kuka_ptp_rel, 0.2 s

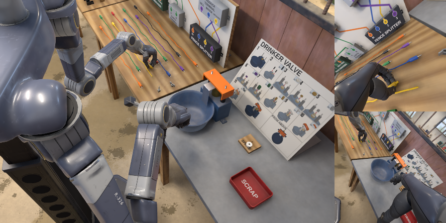R joints 56 53 -96 127 42 -73 23, 362 -62 233, 0 0 -100, 71 70 0, 96, tips 15 -12 123, 24 105 124, 6 106 125, -10 40 66, -22 39 60. L joints 83 10 -38 80 18 -53 -22, 392 502 21, -1 2 -100, -89 -47 1, 8, tips 15 -35 125, 24 -58 126, 7 -58 125, -10 -40 60, -21 -40 54. Torso joints 719. Base. Camera 225 -578 978, 15 61 -78, 97 -24 -1

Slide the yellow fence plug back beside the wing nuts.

L: PTP_REL {A1 -0.16, A2 0.18, A3 0.03, A4 0.47, A5 -0.12, A6 -0.57, A7 0.37}
L: GRIP(0.0)
L: SET_ring({ring_x 0.1, ring_y -0.9, ring_z -2.3})
L: SET_little({little_x -0.3, little_y -0.8, little_z -1.2})
